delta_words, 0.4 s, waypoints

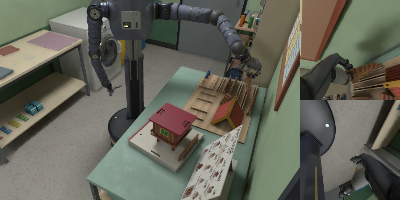R -297 1263 1756, 66 39 65, -66 71 25, 96, tips 15 -12 123, 21 106 124, 4 106 125, -13 107 122, -28 104 102. L 595 717 1140, 14 94 32, -97 6 24, 3, tips 15 -38 125, 24 -56 126, 7 -57 125, -10 -43 56, -22 -42 51. Base. Camera 1821, 1 62 78, 100 -1 0

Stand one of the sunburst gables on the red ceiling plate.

R right 0 L left 1 near 2 tipaway 0 close 3t502488496i499507497m499505498r500500500l501501501 B500500420
